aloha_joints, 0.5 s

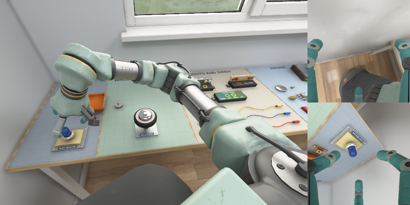R joints 78 20 -64 113 -144 109 148, 491 33 157, 30 40 -87, 4 90 43, 80, tips 0 -48 147, 42 24 146, -41 24 147. L joints 153 0 20 133 -6 124 145, 45 385 410, 52 35 -78, 85 -17 49, 142, tips 0 82 147, 71 -41 147, -71 -41 147. Torso joints 245. Base. Head -33 44. Camera 93 -44 523, 61 -39 -69, -54 -84 0
[2.667, -0.002, 0.346, 2.313, -0.101, 2.171, 2.539, 1.00, 0.000, 0.082, 0.147, 0.071, -0.041, 0.147, -0.071, -0.041, 0.147, 1.368, 0.350, -1.117, 1.973, -2.516, 1.896, 2.578, 0.56, 0.000, -0.048, 0.147, 0.042, 0.024, 0.146, -0.041, 0.024, 0.147, 0.245, 0.000, 0.000, 0.000, -0.575, 0.761]

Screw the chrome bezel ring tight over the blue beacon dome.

done
